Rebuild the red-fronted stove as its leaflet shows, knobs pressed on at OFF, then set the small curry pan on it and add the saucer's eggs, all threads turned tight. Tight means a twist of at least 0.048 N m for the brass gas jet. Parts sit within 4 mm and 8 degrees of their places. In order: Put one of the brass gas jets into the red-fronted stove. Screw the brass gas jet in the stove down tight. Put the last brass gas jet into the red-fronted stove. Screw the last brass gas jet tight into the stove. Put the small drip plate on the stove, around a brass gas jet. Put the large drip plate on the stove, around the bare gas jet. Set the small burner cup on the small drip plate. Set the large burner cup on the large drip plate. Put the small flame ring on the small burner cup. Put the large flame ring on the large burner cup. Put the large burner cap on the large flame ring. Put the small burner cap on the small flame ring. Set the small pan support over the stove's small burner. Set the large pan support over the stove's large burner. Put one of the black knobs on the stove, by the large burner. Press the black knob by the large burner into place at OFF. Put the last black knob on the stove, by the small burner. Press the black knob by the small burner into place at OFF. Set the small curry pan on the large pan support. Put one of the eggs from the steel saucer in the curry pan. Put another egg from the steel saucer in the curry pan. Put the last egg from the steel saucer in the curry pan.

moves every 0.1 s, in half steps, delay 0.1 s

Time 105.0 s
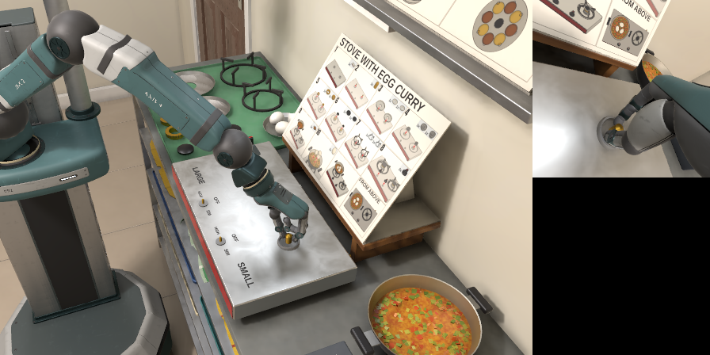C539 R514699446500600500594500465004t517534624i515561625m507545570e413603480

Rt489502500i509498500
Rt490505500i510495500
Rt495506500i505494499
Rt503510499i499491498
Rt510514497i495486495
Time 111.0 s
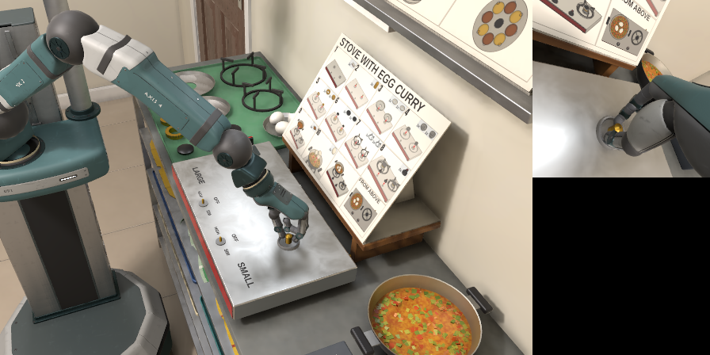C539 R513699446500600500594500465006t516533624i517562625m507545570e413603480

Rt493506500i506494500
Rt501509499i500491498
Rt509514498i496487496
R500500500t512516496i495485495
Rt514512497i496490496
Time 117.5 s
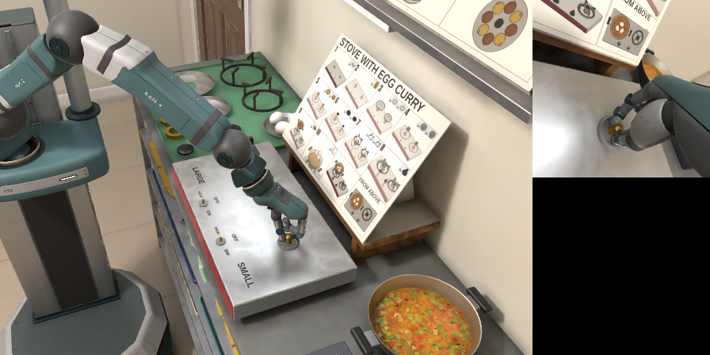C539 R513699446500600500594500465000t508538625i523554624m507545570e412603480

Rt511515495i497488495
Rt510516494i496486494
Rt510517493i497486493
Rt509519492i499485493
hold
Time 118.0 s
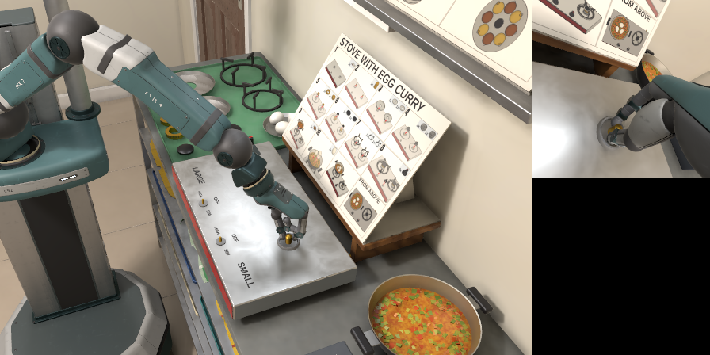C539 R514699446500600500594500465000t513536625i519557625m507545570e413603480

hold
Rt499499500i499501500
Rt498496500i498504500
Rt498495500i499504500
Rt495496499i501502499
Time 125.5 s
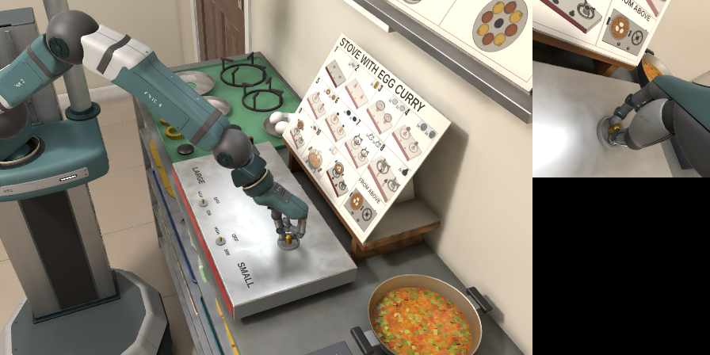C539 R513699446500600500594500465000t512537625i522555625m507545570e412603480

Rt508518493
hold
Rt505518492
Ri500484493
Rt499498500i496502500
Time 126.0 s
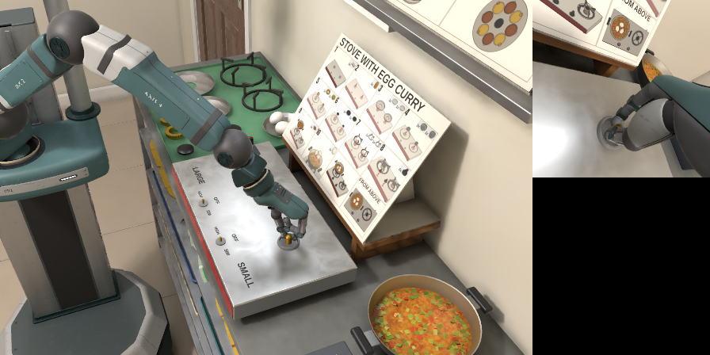C539 R514699446500600500594500465000t518537624i519557625m507545570e413603480

Rt499495500i497505500
Rt498495500
Rt494497499i503503499
Rt491500500i508499500
Rt489503500i510496500
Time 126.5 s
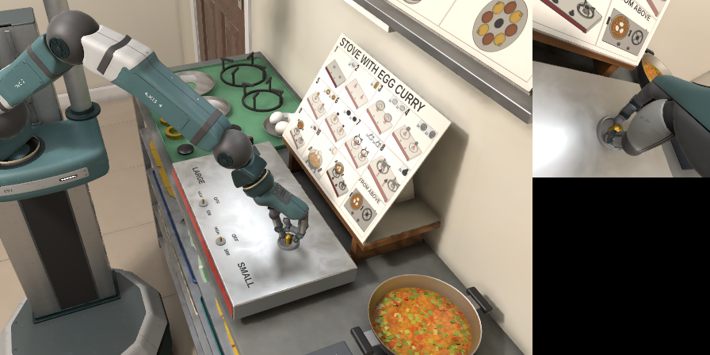C539 R513699446500600500594500465005t516533624i517562625m507545570e413603480

R500500500t492505500i507495500
Rt499508499i501492498
Rt507513498i496488496
Rt512516497i495485495
Rt514512498i496490497
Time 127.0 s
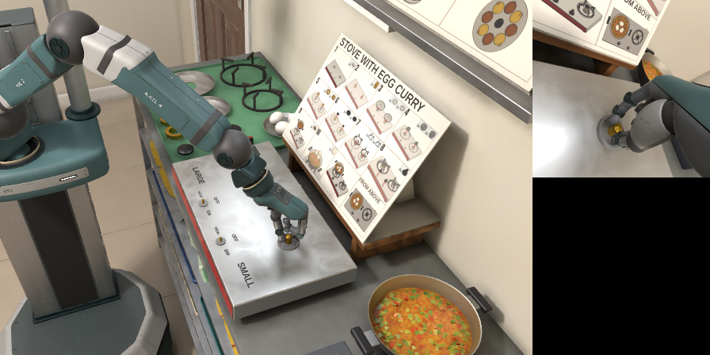C539 R513699446500600500594500465000t507538624i525554624m507545570e413603480

Rt513512497
Rt513513496i496489495
Rt512515494
Rt511516494i497487494
Rt510518493
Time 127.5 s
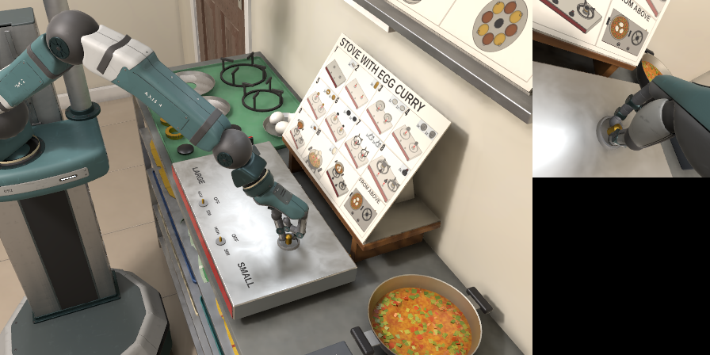C539 R513699446500600500594500465000t511536625i521556625m507545570e413603480

Ri499485493
Rt506519492
hold
Rt498499500i498501500
Rt497495500i498504500
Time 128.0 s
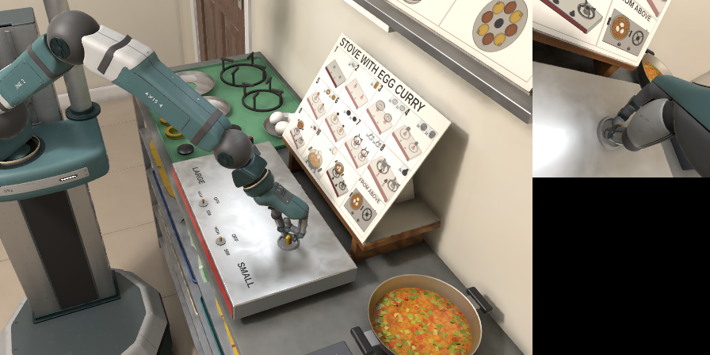C539 R514699446500600500594500465000t520538624i517558625m507545570e413603480

Rt498494500i499504500
Rt496496499i502503499
Rt492499500i506500500
Rt488502500i509497500
Rt489504500i509496500
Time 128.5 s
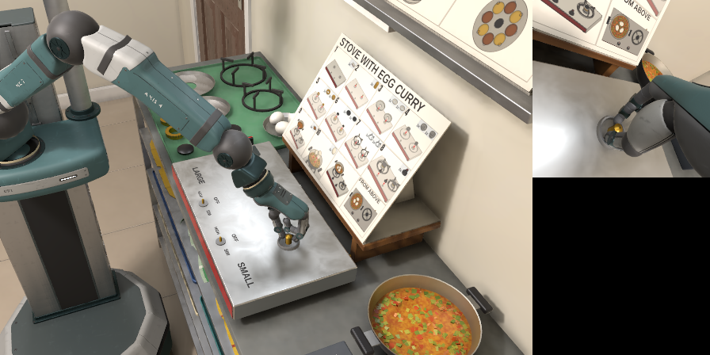C539 R513699446500600500594500465005t515533624i518562625m507545570e413603480

Rt496507499i504494499
Rt505511499i498490498
Rt511515497i495485495
Rt514512498i495489497
Ri496490496
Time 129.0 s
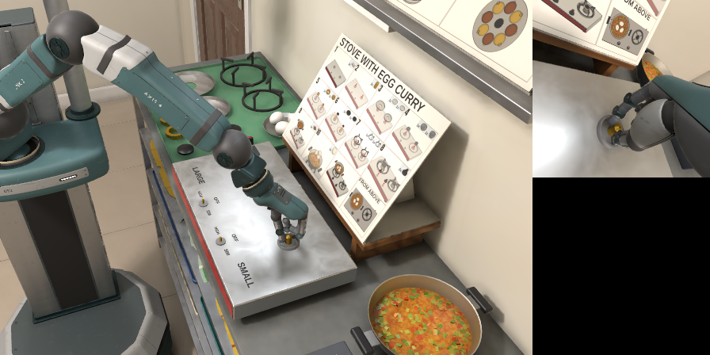C539 R513699446500600500594500465000t507538624i524554624m507545570e413603480

Rt513513496
hold
Rt512516494i497487494
Rt510517493
Rt509518493i498485493
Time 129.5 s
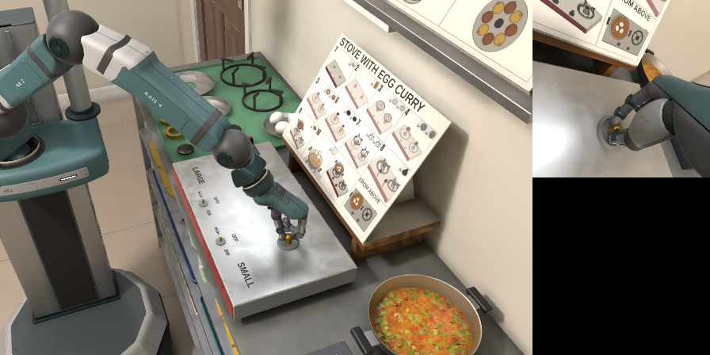C539 R513699446500600500594500465000t513536625i521556625m507545570e413603480

hold
Ri500484493
Rt499500499i497501500
Rt499498499i497503500
Rt498495500i498505500
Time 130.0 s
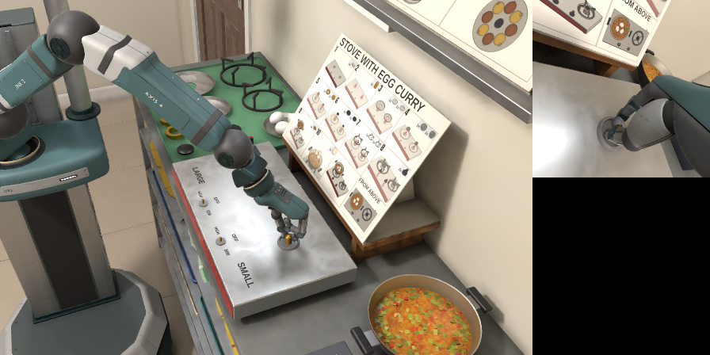C539 R514699446500600500594500465000t519537624i517558625m507545570e413603480

Rt498496500i500504500
Rt494498500i505502500
Rt490501500i509498500
Rt489504500i510496500
Rt493506500i506494499
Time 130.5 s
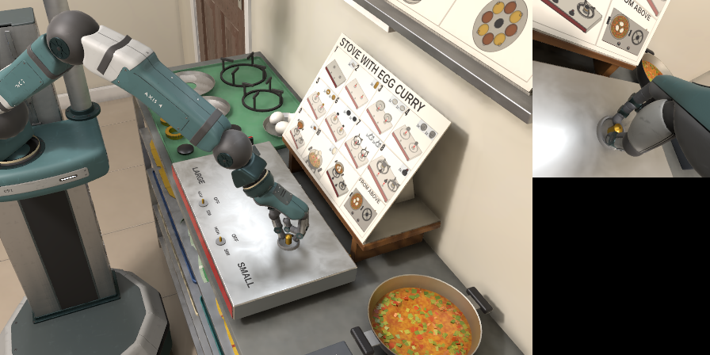C539 R513699446500600500594500465005t512533624i521562625m507545570e413603480

Rt501509499i500492498
Rt508513497i495487496
Rt512516496i494485495
Rt514512497i496490496
hold
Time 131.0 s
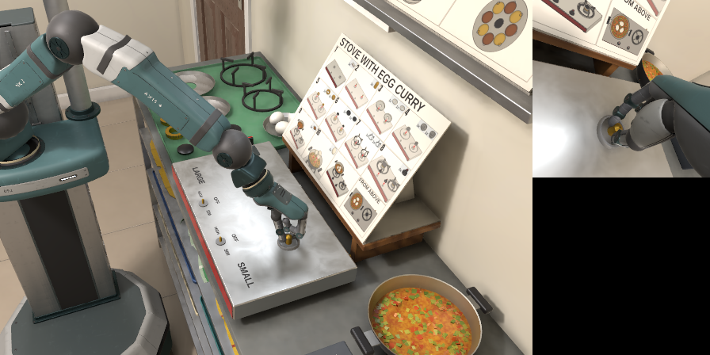C539 R513699446500600500594500465000t507538624i523554625m507545570e413603480

Rt513514496
Rt512515495i497488495
Rt511517494i497487494
Rt510518493i498486494
Ri499485493
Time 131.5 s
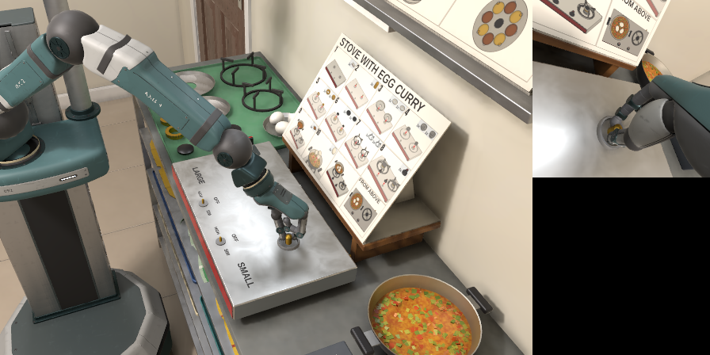C539 R514699446500600500594500465000t514536625i520556625m507545570e413603480

Rt505518492i500484493
hold
Rt498498500i500501500
Rt497494500i499504500
Ri499504500
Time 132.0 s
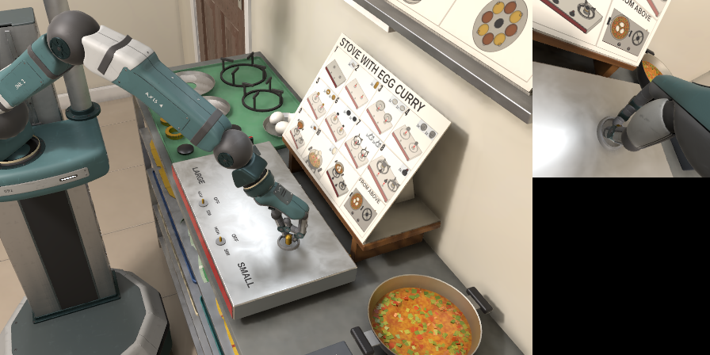C539 R514699446500600500594500465000t521538624i516558625m507545570e413603480

Rt494496500i502503500
Rt491499500i507500500
Rt488503500i510497500
Rt490504500i508495500
Rt498508500i503493499
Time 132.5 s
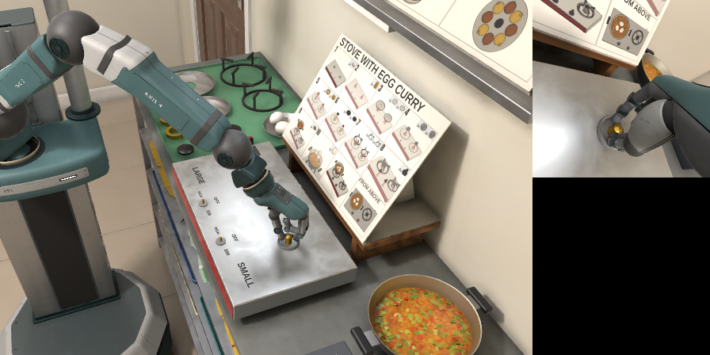C539 R513699446500600500594500465004t510534624i523561625m507545570e413603480

Rt506512498i497489497
Rt512516496i495485494
Rt514512497i495489496
Ri496490496
Rt513513496
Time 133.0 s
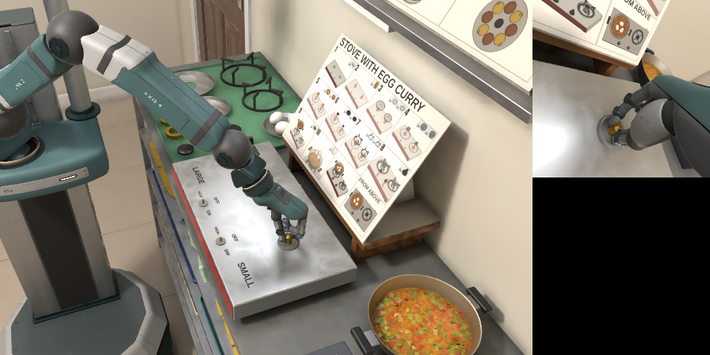C539 R513699446500600500594500465000t508538624i524554624m507545570e413603480

Ri497488495
Rt511516494i497488494
Rt510517493i497487494
Rt509518493i499486494
hold
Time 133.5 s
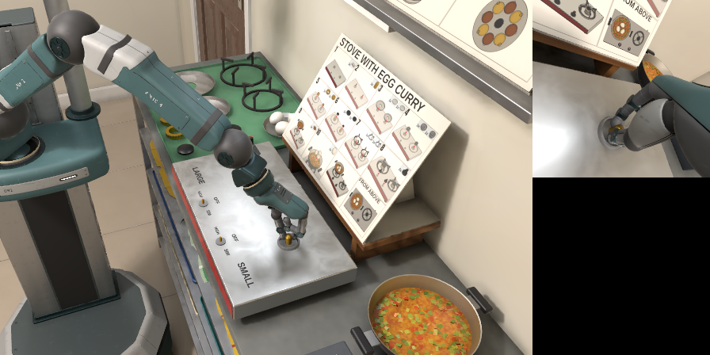C539 R514699447500600500594500466000t514536625i519556625m507545570e413603480

hold
R495500494t495490503i498504501
Rt494487503i497507501
R495500494t494487502i497508500
Rt493491501i500505500
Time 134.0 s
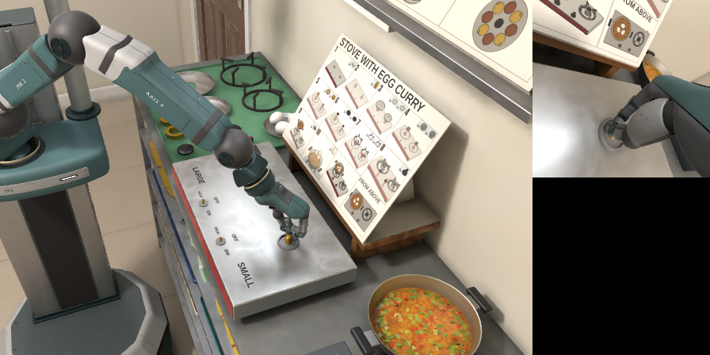C539 R514699447500600500594500466000t522541623i517558625m507545570e413604480

R499500499t491497500i505501500
Rt489502500i509498500
Rt489504500i509495500
Rt495506499i505494499
Rt503510499i499491498
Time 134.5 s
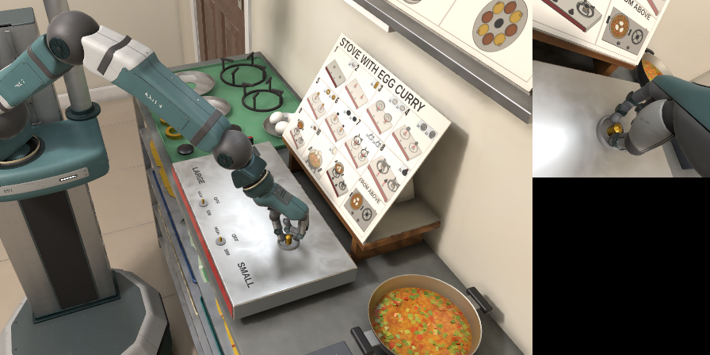C539 R513699446500600500594500465002t508535624i524560625m507545570e413604479

Rt509514497i495486496
Rt512516496i495485495
Rt513512497i496490496
hold
R500500500t513514496i497490495
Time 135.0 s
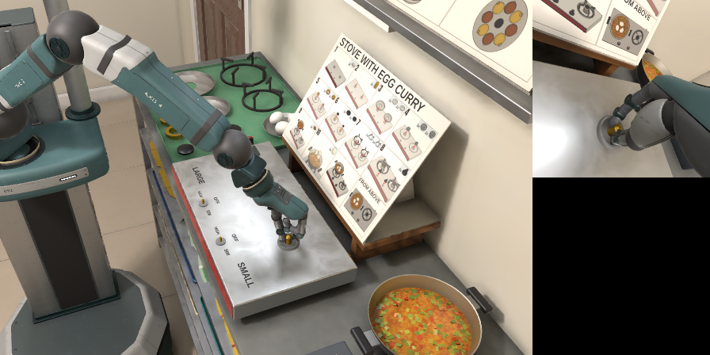C539 R513699446500600500594500465000t508538625i523554625m507545570e413603480

Rt513515495i497488495
Rt514516494i498487494
Rt513517493
Rt513518493
Ri499486494
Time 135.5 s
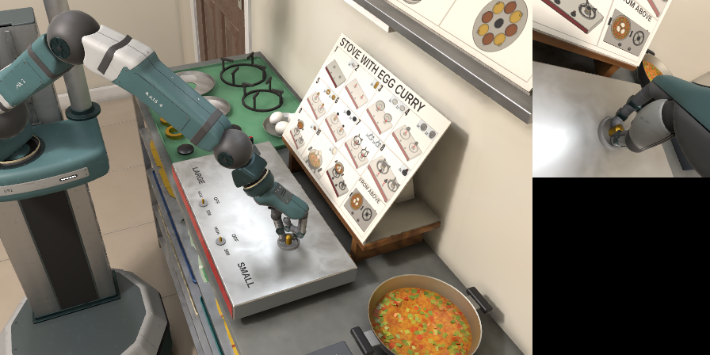C539 R514699447500600500594500466000t508537624i519555625m507545570e413603480

hold
Rt509499500i497504500
Rt510496500i499507500
Rt507497499
Rt497498500i503504500
